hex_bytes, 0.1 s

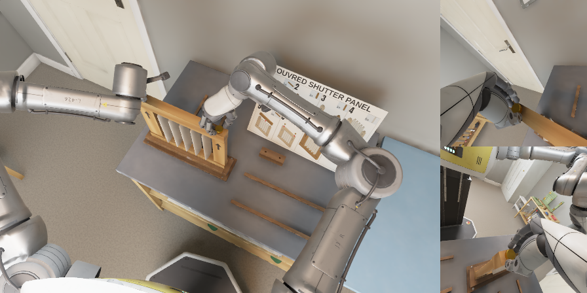R -17 779 419, 0 100 0, -95 0 -33, 23, tips 15 31 134, 26 70 135, 7 70 135, -11 43 71. L -266 779 544, 0 100 0, 48 0 -88, 21, tips 15 -31 135, 26 -69 136, 7 -69 135, -11 -43 71. Base. Camera 1100, -2 91 42, 100 2 0

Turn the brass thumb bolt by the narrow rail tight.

800800800800800800F388067DA8048007EC8018007CE8048008008007FD7FF808800800800CFA8027DA80E8008008008007EC7F4800800800800800800
